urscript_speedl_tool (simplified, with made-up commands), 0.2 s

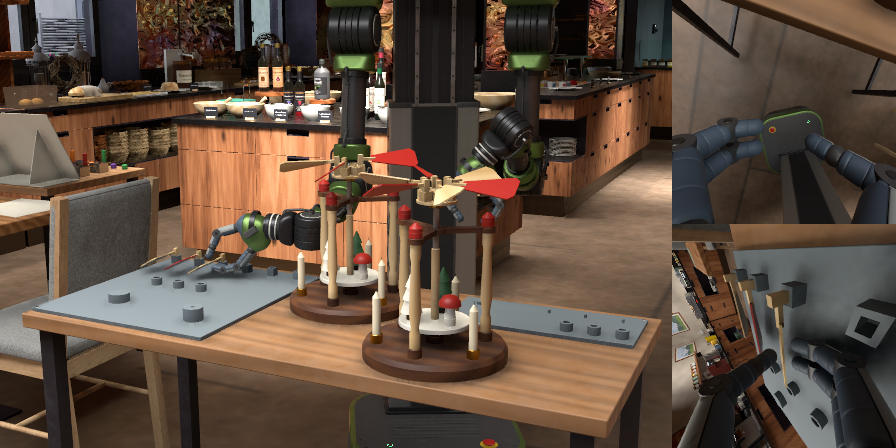R -280 503 1993, -81 58 9, 55 80 -22, 14, tips 0 -16 145, 12 15 146, -12 15 147. L 309 430 2022, -9 99 -14, -96 -4 29, 40, tips 0 29 129, 12 -28 131, -12 -28 130. Base. Camera 539, 0 21 98, 100 1 0

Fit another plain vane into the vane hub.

right: speedl(in_tool([0.001, -0.002, 0.021, 0.00, 0.00, 0.00]), a=5)
right: rq_move(226)
right: set_thumb([0.000, 0.000, 0.000])
right: set_index([0.000, 0.000, 0.000])
right: set_middle([0.000, 0.000, 0.000])
left: speedl(in_tool([0.000, 0.000, 0.000, 0.00, 0.00, 0.00]), a=5)
left: rq_move(174)
left: set_thumb([0.000, 0.000, 0.000])
left: set_index([0.000, 0.000, 0.000])
left: set_middle([0.000, 0.000, 0.000])
set_base([0.000, 0.000, 0.00])
